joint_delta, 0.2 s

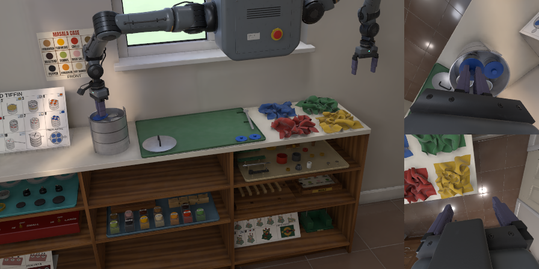R joints 14 123 -70 115 -31 12 96, 167 -627 1125, 0 0 -100, 0 -100 0, 94. L joints 67 101 -101 91 -57 3 16, 228 669 1049, 0 0 -100, 90 43 0, 14. Torso joints 638. Base. Camera -1623 566 1822, 87 -17 -45, -22 -98 -4

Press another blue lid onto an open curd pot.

L500501500501501499501486 B500500500
